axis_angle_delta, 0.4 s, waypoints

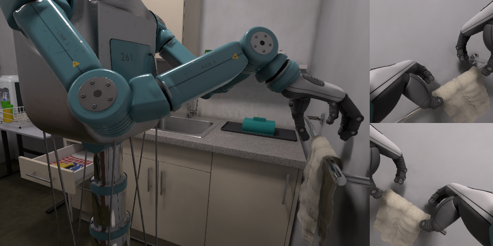R 605 -66 587, 26 24 -93, 96 0 27, 51, tips 15 14 124, 21 80 125, 4 80 125. L 605 58 588, 26 -24 -93, -96 0 -27, 50, tips 15 -14 124, 21 -79 125, 4 -80 125. Base. Camera 503 -581 706, -35 90 -25, 93 37 5

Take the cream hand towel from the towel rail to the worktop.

right position: 2.1 0.0 -4.7; rotation: 0.04 1.00 0.03 2.0; gripper: 5.2; thumb: 0.0 -0.1 0.0; index: 0.0 0.1 0.0; middle: 0.0 0.0 0.0
left position: 2.0 -0.1 -4.6; rotation: 0.05 1.00 -0.01 1.9; gripper: 5.1; thumb: 0.0 0.1 0.0; index: 0.0 -0.1 0.0; middle: 0.0 0.0 0.0
base: 0.0 0.0 0.0
